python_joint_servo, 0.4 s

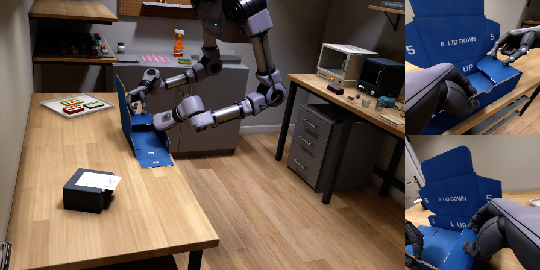R joints -22 9 95 -103 45 151, 341 -86 906, -2 76 -65, 99 10 9, 27, tips 15 26 124, 22 69 125, 5 68 125, -11 40 66, -27 38 59. L joints -31 1 106 -131 47 156, 273 46 874, -9 -55 -83, -98 18 -2, 0, tips 16 -40 124, 21 -53 125, 5 -50 124, -12 -43 55, -28 -40 51. Torso joints 661. Base. Camera 652 1407 1485, -36 -84 -40, -93 34 11
right.servo_j([-0.385, 0.158, 1.654, -1.792, 0.794, 2.629])
right.gripper.move(0.027)
right.move_thumb(0.015, 0.026, 0.124)
right.move_index(0.022, 0.069, 0.125)
right.move_middle(0.005, 0.068, 0.125)
right.move_ring(-0.011, 0.040, 0.066)
right.move_little(-0.027, 0.038, 0.059)
left.servo_j([-0.544, 0.011, 1.843, -2.291, 0.824, 2.717])
left.gripper.move(0.000)
left.move_thumb(0.016, -0.040, 0.124)
left.move_index(0.021, -0.053, 0.125)
left.move_middle(0.005, -0.050, 0.124)
left.move_ring(-0.012, -0.043, 0.055)
left.move_little(-0.028, -0.040, 0.051)
torso.move(0.661)
base.move(0.000, 0.000, 0.000)

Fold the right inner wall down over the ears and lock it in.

right.servo_j([-0.285, 0.212, 1.668, -1.968, 1.001, 2.700])
right.gripper.move(0.028)
right.move_thumb(0.015, 0.025, 0.124)
right.move_middle(0.005, 0.070, 0.125)
right.move_little(-0.027, 0.038, 0.060)
left.servo_j([-0.544, 0.006, 1.827, -2.288, 0.813, 2.703])
left.move_thumb(0.016, -0.067, 0.111)
left.move_index(0.020, -0.039, 0.119)
left.move_middle(0.005, -0.042, 0.119)
left.move_ring(-0.012, -0.042, 0.056)
left.move_little(-0.027, -0.040, 0.051)
torso.move(0.660)
